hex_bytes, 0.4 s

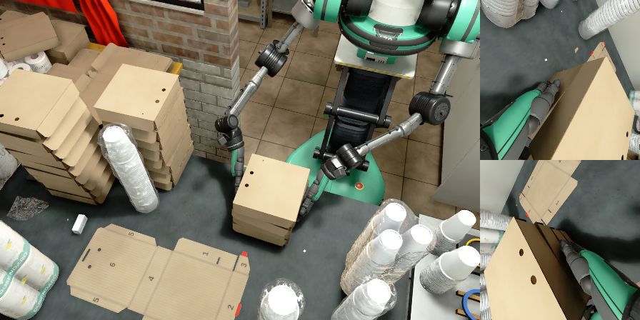R 47 1074 628, 84 26 -48, -49 75 -44, 30, tips 56 104 74, 27 144 97, 4 155 100, -17 146 96, -40 123 85. L 139 1075 594, -96 25 13, -11 -76 64, 30, tips 56 -104 74, 27 -144 95, 4 -153 102, -18 -144 99, -40 -121 87. Base. Camera 1192, -1 83 55, 100 2 0

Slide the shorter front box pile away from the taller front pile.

77874680F800800800D768008008008008008008017F580D7F47FC80E8008008007768947A7800800800B618008008007FF7F17F98077F87DC8087FD7E880581280F800800800
